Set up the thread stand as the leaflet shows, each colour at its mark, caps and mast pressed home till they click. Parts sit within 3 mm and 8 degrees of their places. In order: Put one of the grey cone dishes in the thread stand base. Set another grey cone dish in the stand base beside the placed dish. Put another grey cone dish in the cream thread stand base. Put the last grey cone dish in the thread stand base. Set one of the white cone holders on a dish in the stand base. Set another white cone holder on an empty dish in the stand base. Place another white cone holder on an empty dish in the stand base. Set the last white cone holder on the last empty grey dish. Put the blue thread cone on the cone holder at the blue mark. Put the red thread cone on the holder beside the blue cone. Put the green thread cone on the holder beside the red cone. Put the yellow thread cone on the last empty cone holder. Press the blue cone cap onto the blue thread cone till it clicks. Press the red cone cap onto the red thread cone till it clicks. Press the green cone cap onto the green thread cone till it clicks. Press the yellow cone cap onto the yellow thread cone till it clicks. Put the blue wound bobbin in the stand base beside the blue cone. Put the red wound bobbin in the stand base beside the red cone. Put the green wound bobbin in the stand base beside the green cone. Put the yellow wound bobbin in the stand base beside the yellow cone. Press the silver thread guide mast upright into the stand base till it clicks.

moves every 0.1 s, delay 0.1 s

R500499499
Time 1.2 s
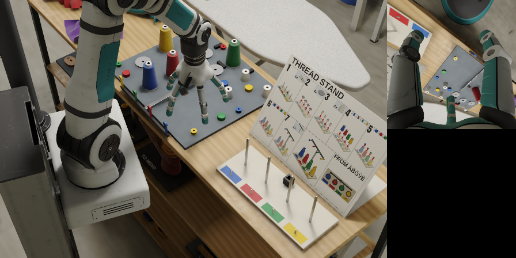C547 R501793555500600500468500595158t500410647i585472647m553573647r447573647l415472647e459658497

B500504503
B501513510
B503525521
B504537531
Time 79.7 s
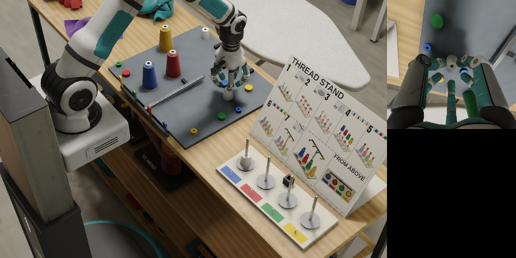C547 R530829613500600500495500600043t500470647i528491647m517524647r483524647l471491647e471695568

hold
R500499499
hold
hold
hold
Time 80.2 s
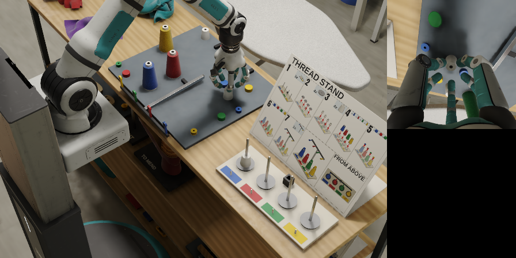C547 R530830613500600500495500600043t500470647i528491647m517524647r483524647l471491647e472696568

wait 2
R500506498
R500514498
R500520498
R499522499
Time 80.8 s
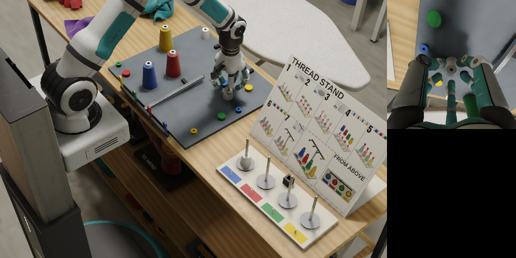C547 R530836613500600500495500600043t500470647i528491647m517524647r483524647l471491647e474699570

R499518499
R499512499
R500505499
hold
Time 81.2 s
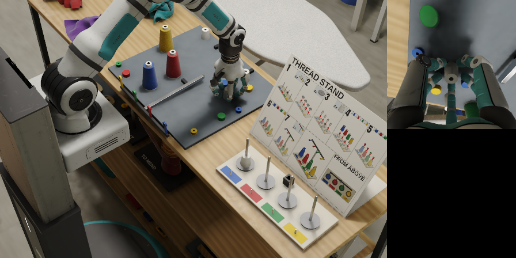C547 R530842613500600500495500600043t500470647i528491647m517524647r483524647l471491647e476702571

hold
Rt500504500i496501500m497496500r502497500l504501500
Rt500505500i495502500m497495500r503496500l505502500
Rt500505500i494502500m496495500r503496500l505502500
Rt500505500i494502500m496495500r503495500l505502500
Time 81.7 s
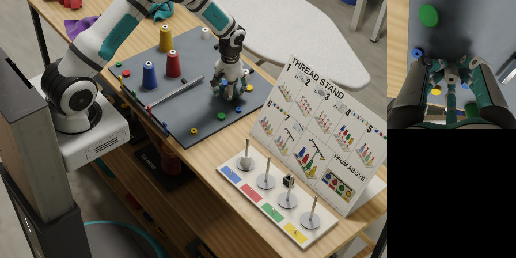C547 R530842613500600500495500600036t500474647i525492647m515521647r484521647l475492647e476703572

Rt500505500i494502500m496495500r503495500l505502500
Rt500505500i494502500m496495500r503495500l506502500
Rt500505500i494502499m499498499r504495499l506502499
Rt500500499i498500499r504495499l501500499
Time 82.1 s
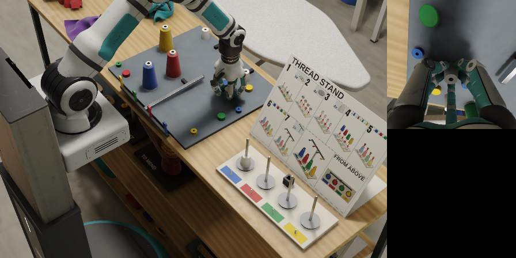C547 R530842613500600500495500600026t500478647i520494648m512517648r487517647l479493648e476703572

Rt500504497i493502496m495492495r504495496l507502496
Rt500508496i487504493m491487493r507490494l513504494
Rt500513494i483506490m488485490r509488491l517506491
Rm489486491
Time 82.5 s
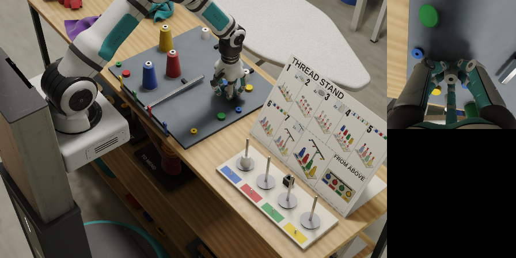C547 R530842613500600500495500600024t500479646i519494647m512516647r489515647l480493647e476703572

Rr509488492
Rt500511495
Ri484504491
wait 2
R500491498
R500482495
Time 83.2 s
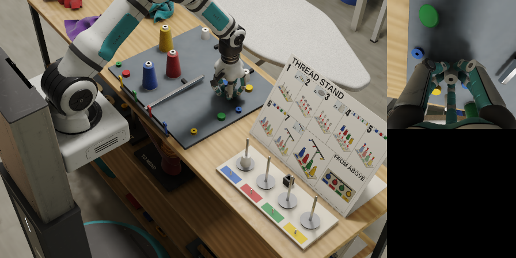C547 R530842613500600500495500600023t500480647i518494647m511516647r489515646l480493647e476702571

R503474484
R507471471500501500500
R510471460500503500500
R512474454500504500500
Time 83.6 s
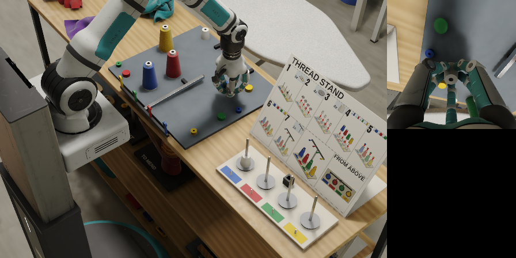C547 R532832607500600500495500600023t500480647i518494647m511516647r489515646l480493647e473696566

R513477451499505500500
R513479449499505501500
R513481449500506500500
R513482449500507500500
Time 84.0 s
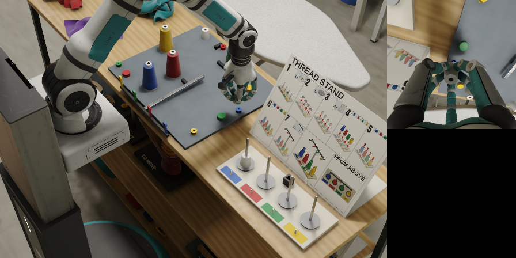C547 R538821584500600500503500600023t500480647i518494647m511516647r489515646l480493647e471687551

R512482449499507500500
R512483449499507500500
R513484449500507500500
R513484448500506500500
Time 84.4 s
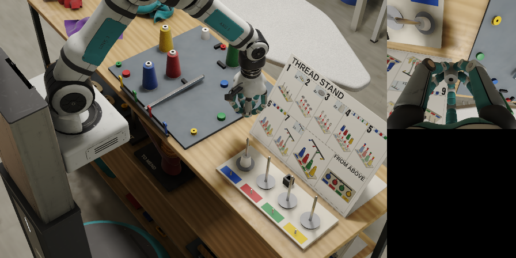C547 R543815565500600500512500599023t500480647i518494647m511516647r489515646l480493647e470684543

R513484448499506500500
R513485449499506500500
R513487449499505500500
R513489449500504500500
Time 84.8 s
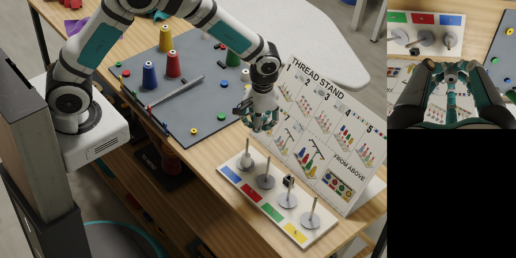C547 R549809543500600500522500598023t500480647i518494647m511516647r489515646l480493647e469683534

R511493453
R509497461t500511494i484503492l516507491
R506501474
R503504486
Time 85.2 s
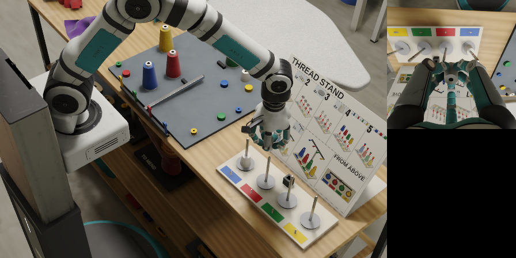C547 R555806522500600501525499597023t500480646i518494647m511516647r489515646l480494647e472685526

R500504495
hold
hold
hold
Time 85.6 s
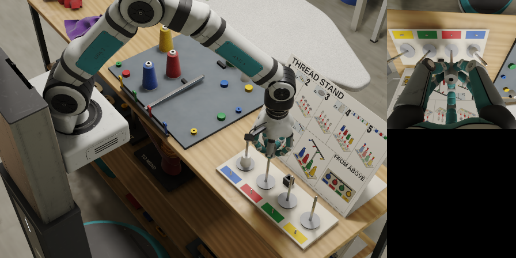C547 R555807520500600500525500597023t500480646i518494647m512516647r489515646l480494647e473685525

hold
hold
R498499500
hold
hold
R499499500
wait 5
R499502499
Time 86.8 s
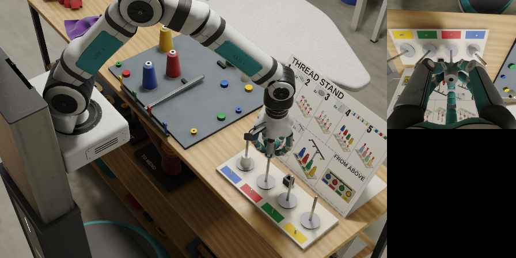C547 R555807520500600500525500597023t500480646i518494647m512516647r489515646l480494647e473685525

R498507499
R498511499
R498513500
R499519500
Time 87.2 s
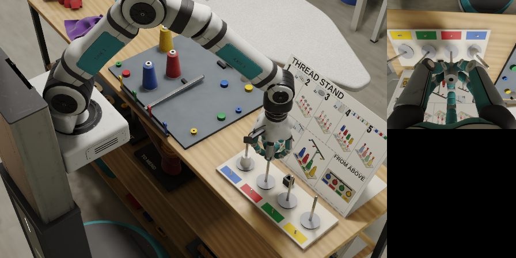C547 R555811520500600500525500597023t500480646i518494647m512516647r489515646l480494647e474686525

R499525500
R499528499i484504491m490487492r508487492
R499528499
R499528500
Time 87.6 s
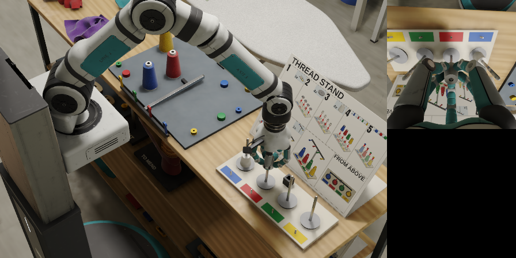C547 R555824520499600500525500597023t500480646i518494647m512516647r489515646l480494647e480692525

R499528500
R499528500
R499526500
R499518500
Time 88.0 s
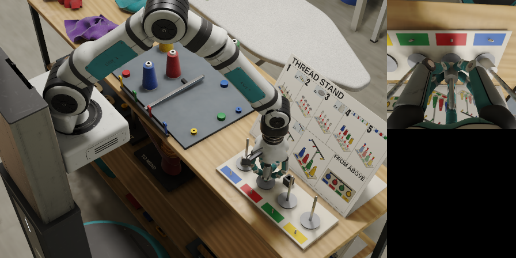C547 R555836520500600500525500597023t500480646i518494647m512516647r489515646l480494647e486698524

R499509500
R499503499
hold
R499499500
